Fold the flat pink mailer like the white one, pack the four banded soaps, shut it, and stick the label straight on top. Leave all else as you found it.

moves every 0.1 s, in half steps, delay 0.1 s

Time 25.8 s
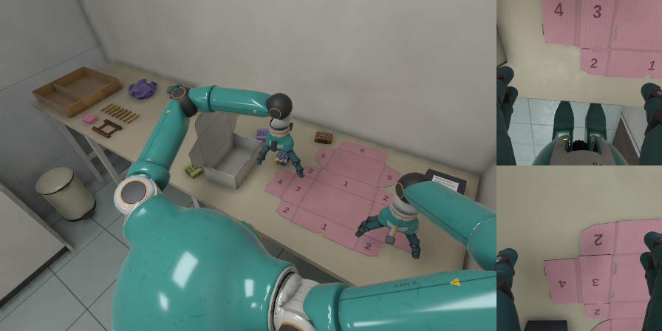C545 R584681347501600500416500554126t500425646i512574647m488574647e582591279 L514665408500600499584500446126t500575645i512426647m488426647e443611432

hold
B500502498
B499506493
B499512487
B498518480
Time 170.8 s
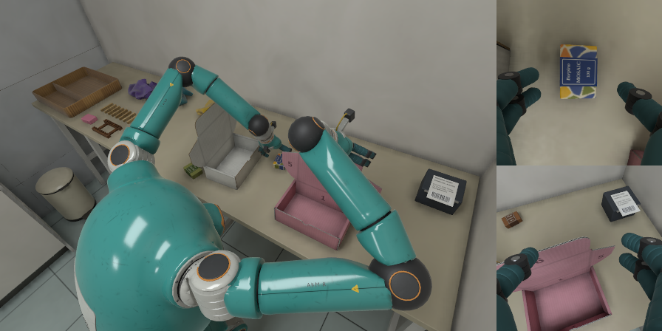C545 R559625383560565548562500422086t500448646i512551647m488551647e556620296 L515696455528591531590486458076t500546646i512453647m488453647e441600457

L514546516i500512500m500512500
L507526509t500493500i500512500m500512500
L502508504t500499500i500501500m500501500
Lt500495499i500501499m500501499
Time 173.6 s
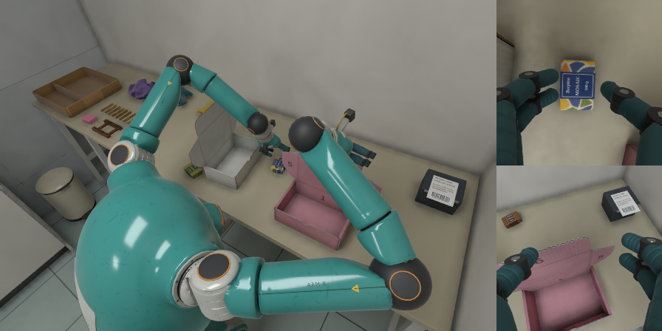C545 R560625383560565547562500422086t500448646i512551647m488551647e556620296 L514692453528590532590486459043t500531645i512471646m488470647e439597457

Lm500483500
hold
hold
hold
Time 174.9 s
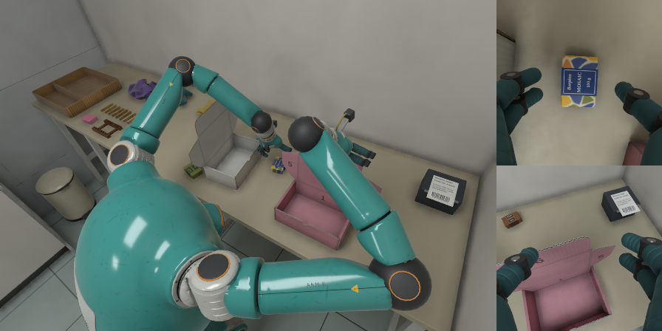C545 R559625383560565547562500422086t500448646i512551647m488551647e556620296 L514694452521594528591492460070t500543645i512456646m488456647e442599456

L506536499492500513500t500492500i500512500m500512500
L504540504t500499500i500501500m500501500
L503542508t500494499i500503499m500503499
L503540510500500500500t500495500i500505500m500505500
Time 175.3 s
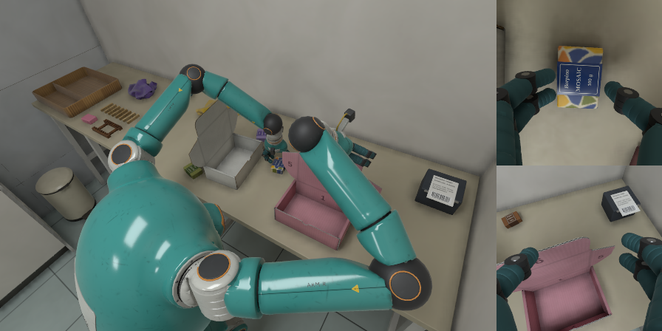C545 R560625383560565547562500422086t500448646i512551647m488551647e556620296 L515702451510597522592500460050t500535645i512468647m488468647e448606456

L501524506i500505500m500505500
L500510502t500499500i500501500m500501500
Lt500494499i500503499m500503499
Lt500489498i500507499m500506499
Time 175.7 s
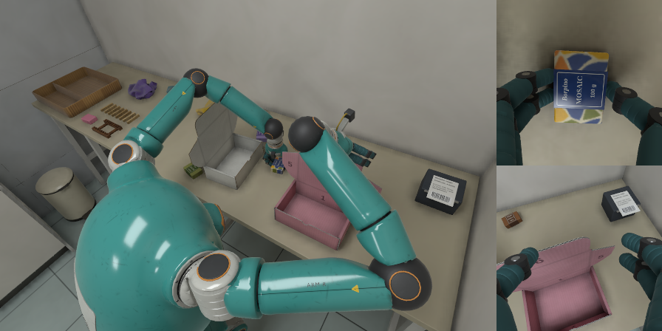C545 R559625383560565548562500422086t500448646i512551647m488551647e556620296 L516707452510597522592500460049t500534646i512468647m488468647e449609456

Lt500488498i500508499m500508499
Li500509499m500509499
Lt500488497
L500498500
L498476496
L495452489e487466494
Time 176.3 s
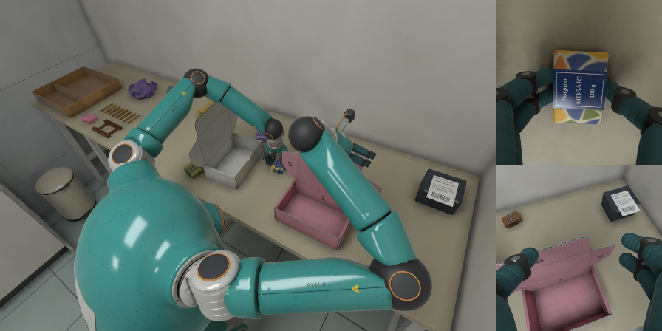C545 R560625383560565547562500422086t500448646i512551647m488551647e556620296 L516707452509597522592500460047t500532645i512468647m488468647e450609456

L496438485e481458494
L494438485e485462492
L494442485
L495444489
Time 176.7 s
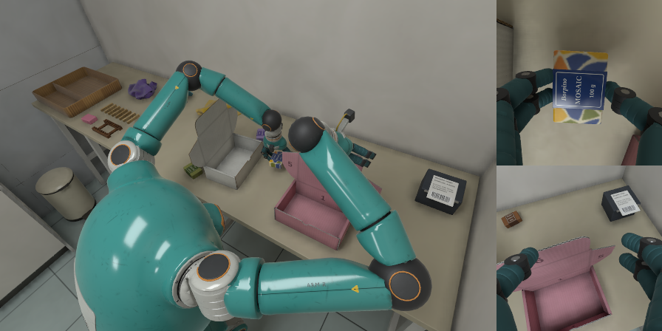C545 R560625383560565547562500422086t500448646i512551647m488551647e556620296 L514694449510597522592500460047t500532645i512468647m488468647e446602455

L497466492
hold
hold
hold
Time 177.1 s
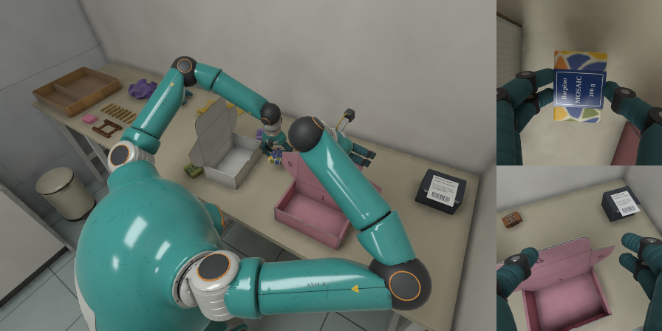C545 R560625383560565548562500422086t500448646i512551647m488551647e556620296 L514688448510597522592500460047t500532645i512468647m488468647e444598454

hold
L470484519500502500500
L438470531500504500500
L420464515498506500500
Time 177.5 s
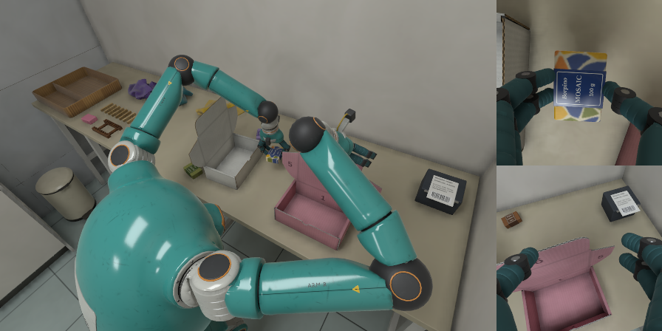C545 R560625383560565548562500422086t500448646i512551647m488551647e556620296 L510686451510597522591500459047t500532645i512468647m488468647e441597456

L417470485498506500500e426470512
L429480448500506500500
L447490420500506502500
L466498406500506502500
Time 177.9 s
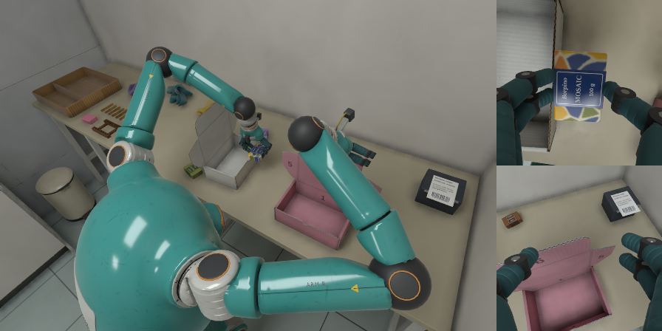C545 R559625383560565548562500422086t500448646i512551647m488551647e556620296 L493680445512597521589499455047t500532645i512468647m488468647e425590459

L483498399
L507500400500504502500e559476458
L533500405500506500500e572478450
L558500418498506500500e578492448
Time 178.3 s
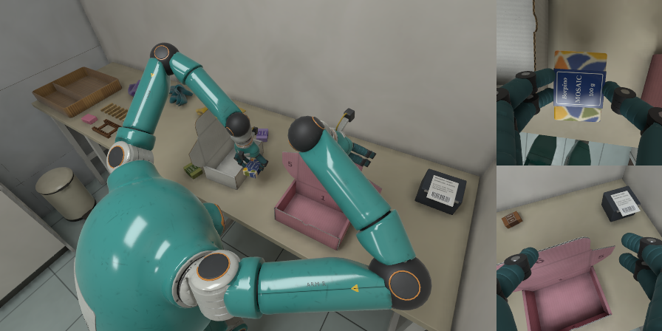C545 R559625383560565547562500422086t500448646i512551647m488551647e556620296 L491680424511597521588500452047t500532645i512468647m488468647e432586453

L574498430498506500500
L582498435500506500500
L584500437500506500500
L585500439
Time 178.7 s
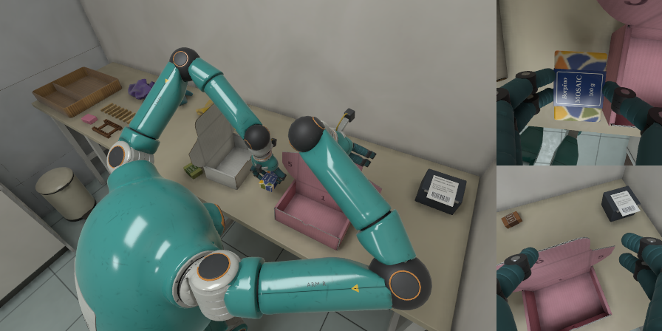C545 R560625383560565547562500422086t500448646i512551647m488551647e556620296 L507680408512597521585500448047t500532645i512468647m488468647e449586441

L585500439500504500500e565524443
L583502439500506500500e560522436
L579506444500506498500e555532444
L560532469e544540463
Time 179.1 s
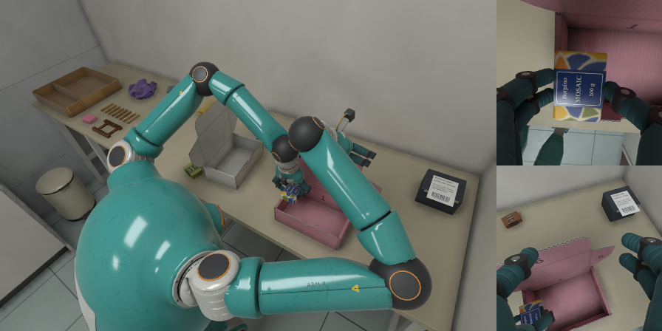C545 R560625383560565547562500422086t500448646i512551647m488551647e556620296 L525680394512597520583501445047t500532645i512468647m488468647e464591428

L539562496e534544482
L521570508
L509570509
L501562506
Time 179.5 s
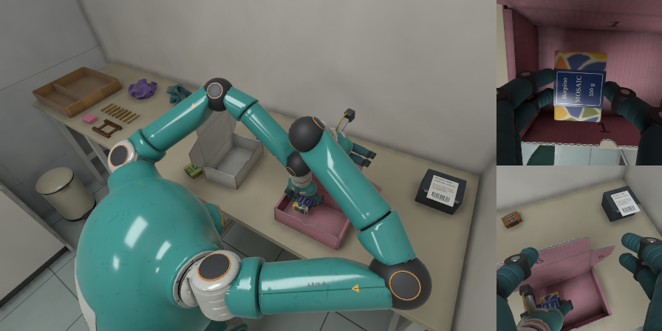C545 R560625383560565547562500422086t500448646i512551647m488551647e556620296 L533693392513597520583500444047t500532645i512468647m488468647e472601422

L500556504
L500546502
L500536500
L500518498
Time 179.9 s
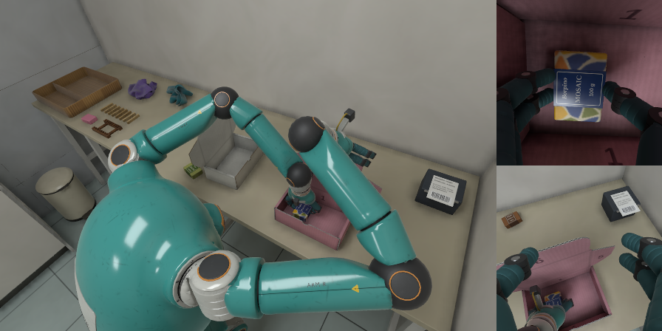C545 R560625383560565548562500422086t500448646i512551647m488551647e556620296 L533704393513597520583500444047t500532645i512468647m488468647e475608422

L500506500
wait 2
Lt500492499i500508499m500507499
Lt500497500i500503500m500503500
Lt500501500i500499500m500499500
Lt500502500i500498500m500498500
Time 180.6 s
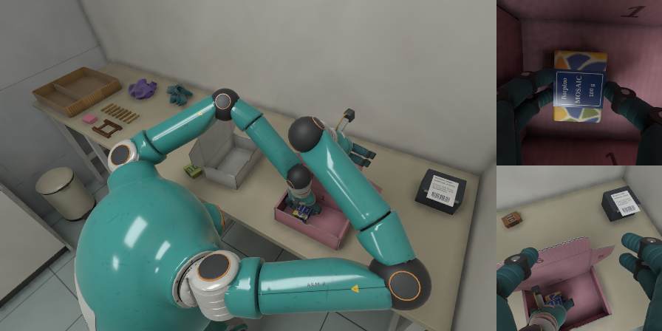C545 R559625383560565547562500422086t500448646i512551647m488551647e556620296 L533705392513597520583500444048t500533645i512468647m488468647e476609421

Lt500503500i500497500m500497500
Lt500504500i500496500m500496500
Lm500496500
hold
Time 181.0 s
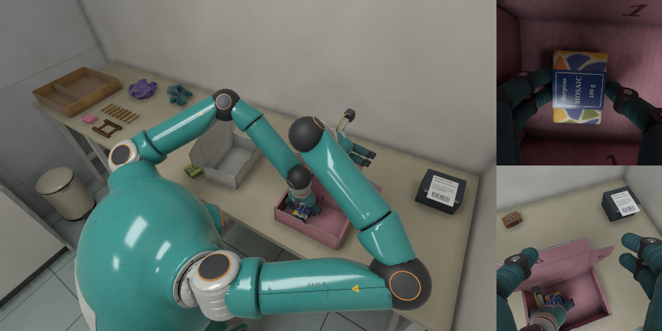C545 R560625383560565548562500422086t500448646i512551647m488551647e556620296 L533706392513597520583500444054t500536645i512465647m488465647e476610421

L500496500m500499500
L498474498t500501500
L498450498
L498438496
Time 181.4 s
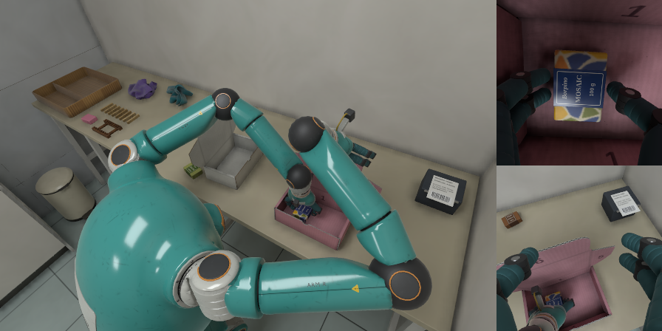C545 R560625383560565548562500422086t500448646i512551647m488551647e556620296 L533704392513597520583500444058t500538645i512463647m488462647e475608422

L496442496
L498464498
L500488500
hold
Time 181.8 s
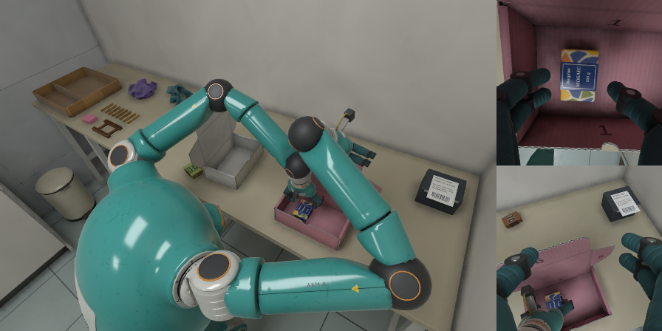C545 R559625383560565548562500422086t500448646i512551647m488551647e556620296 L532693392514597520583500444059t500538645i512463647m488462647e472602422

hold
L496476496t500504500i500496500m500496500
L493452489t500513500i500487500m500488500
L493440487t500513500i500487499m500487499
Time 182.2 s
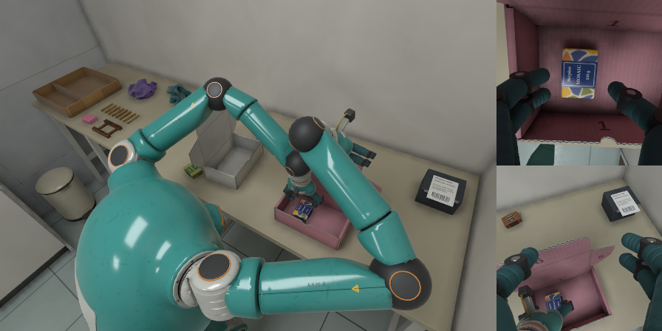C545 R560625383560565548562500422086t500448646i512551647m488551647e556620296 L532689391514597520583500444063t500540645i512461647m488460647e472601422

L491442493500502500500i500490499m500491499e482464496
L482438518504504496500i500496500
L473432545511508491500
L467430563515508488500m500499500
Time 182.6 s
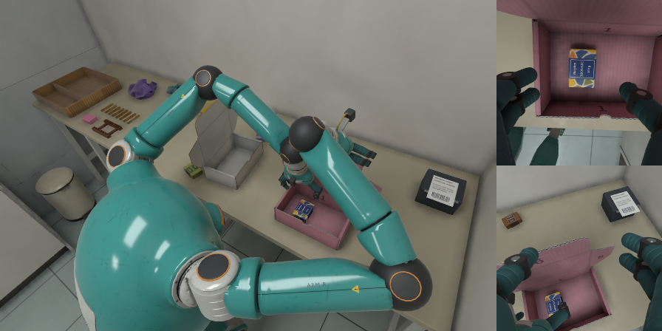C545 R560625383560565548562500422086t500448646i512551647m488551647e555619296 L529675393516596522582499442085t500552645i512449647m488450646e467592423

L466422567516510486500
L466420567516510486500
L464420568515510488500
L464422570515510488500
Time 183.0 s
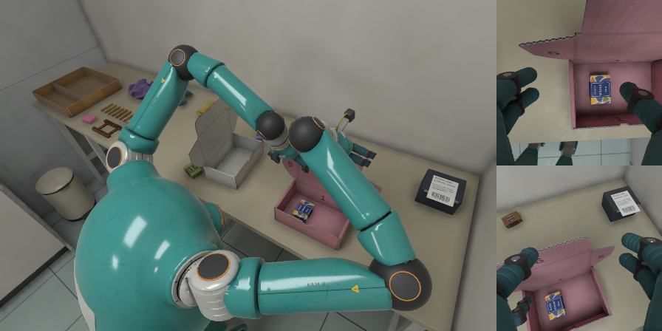C545 R560625383560565548562500422086t500448646i512551647m488551647e555620296 L522658408529591531577497436085t500552645i512449647m488449646e452580432

L464426572518510486500e418482547
L461430576518510486500e418496553
L459436580515508488500e417512561
L458442584516508486500e411518558
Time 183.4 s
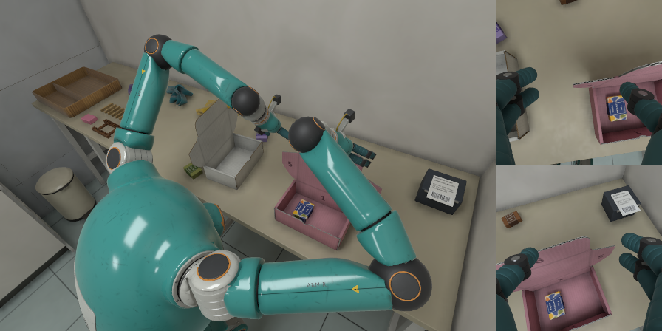C545 R560625383560565548562500422086t500448646i512551647m488551647e556620296 L515642424541582539571497430085t500552645i512449647m488449646e434576443

L456454588518510486500e406520550
L454456589518510486500e402530549
L453460591515510488500e404544550
L456464590515508488500
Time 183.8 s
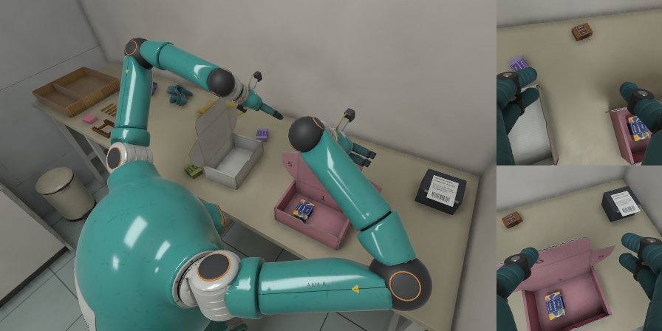C545 R560625383560565548562500422086t500448646i512551647m488551647e556620296 L506631444553572544565498424085t500552645i512449647m488449646e413581455

L461470578513508489500
L477482546509504493500
hold
hold
